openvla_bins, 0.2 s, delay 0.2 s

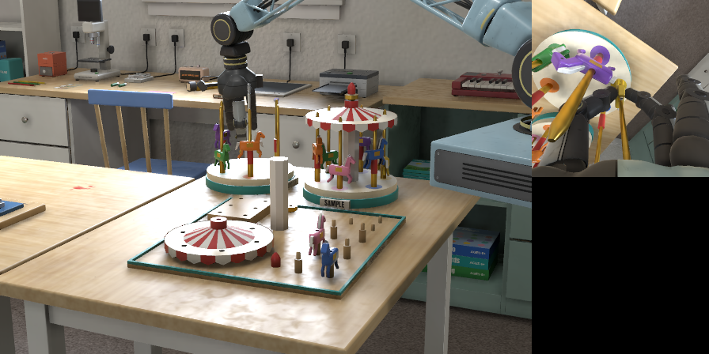R -62 -112 2198, 7 94 33, -2 -33 94, 10, tips 0 -17 176, 30 99 175, 0 16 177, -30 95 177. Base. Camera 575, -1 -97 -26

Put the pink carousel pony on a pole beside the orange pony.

128 128 128 128 128 128 32 128 127 128 128 141 120 128 128 128 128 143 120 128 128 128
